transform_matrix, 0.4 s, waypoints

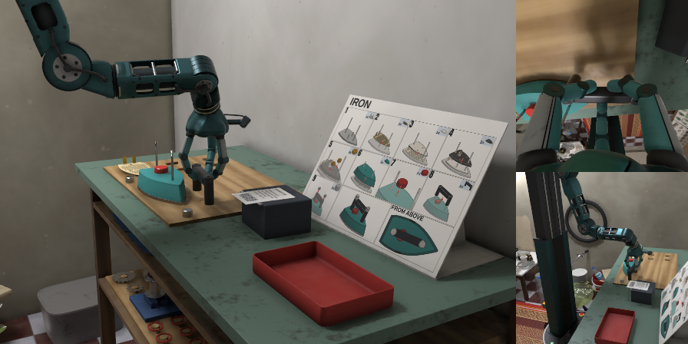R 467 76 88, -4 0 -100, -42 -91 2, 25, tips 0 -18 149, 16 9 149, -23 13 152. Base. Camera 238 -1181 440, 26 93 -26, 96 -27 1
matrix: 0.907 -0.420 -0.040 0.467 -0.420 -0.907 0.001 0.076 -0.037 0.016 -0.999 0.088; gripper: 0.025; thumb: 0.000 -0.018 0.149; index: 0.016 0.009 0.149; middle: -0.023 0.013 0.152
base: 0.000 0.000 0.000

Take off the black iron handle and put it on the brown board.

matrix: 0.902 -0.430 -0.036 0.466 -0.430 -0.903 -0.002 0.077 -0.032 0.017 -0.999 0.065; gripper: 0.010; thumb: 0.000 -0.011 0.146; index: 0.005 0.002 0.143; middle: -0.003 0.002 0.143
